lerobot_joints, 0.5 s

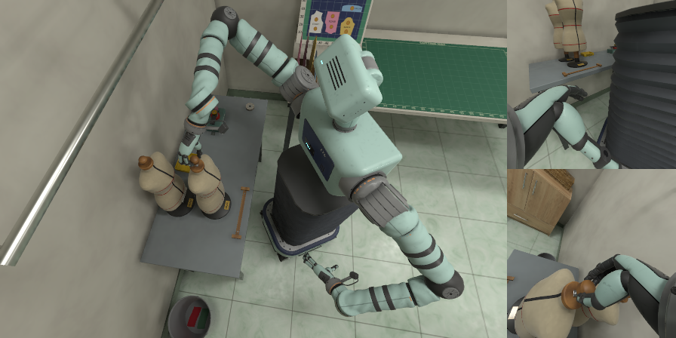R joints 126 71 -104 117 -104 57 -147, 476 -121 449, 0 0 -100, 89 45 0, 21, tips 14 21 105, 18 55 106, 3 55 105. L joints -31 57 -7 109 129 -71 -30, 143 296 74, -46 -49 -75, -73 68 0, 81, tips 12 24 95, 18 -102 96, 3 -102 98. Torso joints 273. Base. Camera 424 321 1134, -15 -44 -89, -93 37 -2
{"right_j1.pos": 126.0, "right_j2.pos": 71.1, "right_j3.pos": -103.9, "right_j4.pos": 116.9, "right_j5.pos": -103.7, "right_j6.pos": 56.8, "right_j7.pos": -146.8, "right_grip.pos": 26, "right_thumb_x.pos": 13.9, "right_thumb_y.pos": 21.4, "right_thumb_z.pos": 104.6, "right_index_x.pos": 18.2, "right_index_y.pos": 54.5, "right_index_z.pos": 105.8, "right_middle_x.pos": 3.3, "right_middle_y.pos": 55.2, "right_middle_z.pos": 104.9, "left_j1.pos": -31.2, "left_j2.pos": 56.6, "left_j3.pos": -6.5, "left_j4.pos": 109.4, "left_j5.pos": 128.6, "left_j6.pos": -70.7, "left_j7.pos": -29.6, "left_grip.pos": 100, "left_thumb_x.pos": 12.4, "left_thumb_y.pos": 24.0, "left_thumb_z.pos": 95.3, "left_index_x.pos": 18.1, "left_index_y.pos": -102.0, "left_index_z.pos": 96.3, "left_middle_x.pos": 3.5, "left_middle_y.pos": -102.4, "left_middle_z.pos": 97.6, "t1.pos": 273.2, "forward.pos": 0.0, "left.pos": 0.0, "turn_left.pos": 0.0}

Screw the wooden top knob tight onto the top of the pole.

{"right_j1.pos": 125.7, "right_j2.pos": 71.0, "right_j3.pos": -104.0, "right_j4.pos": 117.1, "right_j5.pos": -104.3, "right_j6.pos": 56.5, "right_j7.pos": -146.2, "right_grip.pos": 8, "right_thumb_x.pos": 16.1, "right_thumb_y.pos": 41.5, "right_thumb_z.pos": 98.6, "right_index_x.pos": 17.2, "right_index_y.pos": 40.6, "right_index_z.pos": 101.4, "right_middle_x.pos": 3.7, "right_middle_y.pos": 48.7, "right_middle_z.pos": 102.4, "left_j1.pos": -31.2, "left_j2.pos": 56.6, "left_j3.pos": -6.5, "left_j4.pos": 109.3, "left_j5.pos": 128.6, "left_j6.pos": -70.7, "left_j7.pos": -29.6, "left_grip.pos": 100, "left_thumb_x.pos": 11.8, "left_thumb_y.pos": 24.3, "left_thumb_z.pos": 95.6, "left_index_x.pos": 17.9, "left_index_y.pos": -101.7, "left_index_z.pos": 95.5, "left_middle_x.pos": 3.5, "left_middle_y.pos": -102.6, "left_middle_z.pos": 97.8, "t1.pos": 273.2, "forward.pos": 0.0, "left.pos": 0.0, "turn_left.pos": 0.0}
